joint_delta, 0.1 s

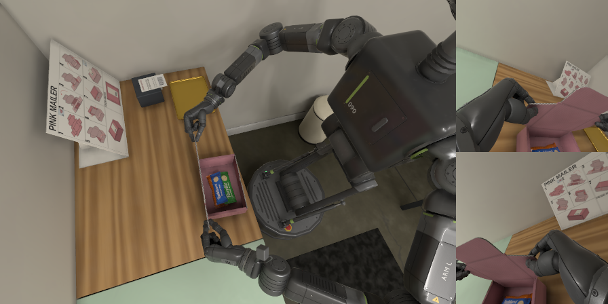R joints 29 53 -46 102 58 -14 75, 526 -162 976, 24 89 -38, 97 -25 0, 0, tips 15 40 124, 17 52 126, 7 44 68, -9 40 60, -21 40 55. L joints 48 52 -66 92 108 -10 31, 552 132 977, 11 -92 -37, -99 -12 0, 0, tips 14 -41 124, 16 -52 126, 7 -44 67, -9 -40 59, -21 -40 53. Torso joints 359. Base. Camera 561 227 1665, -17 -40 -90, -96 29 6

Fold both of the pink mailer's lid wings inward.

R452480556521403475574500t503524489i504476489m500500498r500500498l500500499 L641522289529559619530500t504476489i505525487m500500497r500499498l500499498 B500500500
